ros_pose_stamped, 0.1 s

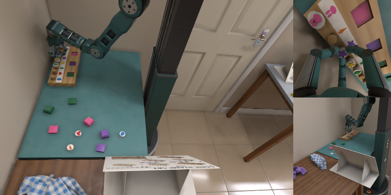R 509 -224 62, 0 -1 -100, -50 87 -1, 22, tips 0 -18 151, 17 10 151, -18 11 151. Base. Camera 129 788 919, -16 -62 -77, -99 5 16
pose: {position: {x: 0.5094, y: -0.2238, z: 0.0616}, orientation: {x: 0.257, y: -0.966, z: 0.005, w: 0.001}}
gripper: {position: 0.0223}
thumb: {thumb_x: 0.0000, thumb_y: -0.0181, thumb_z: 0.1513}
index: {index_x: 0.0166, index_y: 0.0096, index_z: 0.1511}
middle: {middle_x: -0.0182, middle_y: 0.0105, middle_z: 0.1506}
base: {forward: 0.0000, left: 0.0000, turn_left: 0.000}

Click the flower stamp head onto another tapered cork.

pose: {position: {x: 0.5082, y: -0.2230, z: 0.0585}, orientation: {x: 0.256, y: -0.967, z: 0.002, w: 0.004}}
gripper: {position: 0.0082}
thumb: {thumb_x: 0.0000, thumb_y: -0.0111, thumb_z: 0.1483}
index: {index_x: 0.0076, index_y: 0.0046, index_z: 0.1471}
middle: {middle_x: -0.0092, middle_y: 0.0055, middle_z: 0.1466}
base: {forward: -0.0001, left: 0.0000, turn_left: 0.000}
